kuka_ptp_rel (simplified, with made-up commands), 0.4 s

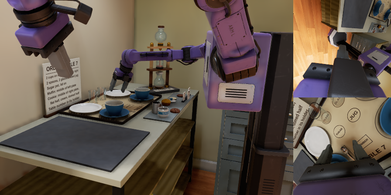R joints 59 67 117 97 -95 -86 -75, 586 -408 112, 39 -13 -91, -73 -65 -22, 64. L joints 161 46 -4 66 31 -124 11, 457 481 368, -7 -53 -85, -22 -82 53, 0. Torso joints 738. Base. Camera 201 1000 464, 15 -95 -26, -99 -16 2

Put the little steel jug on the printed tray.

R: PTP_REL {A1 0.11, A2 10.97, A3 -2.69, A4 10.23, A5 16.93, A6 -0.46, A7 8.41}
L: GRIP(0.3)
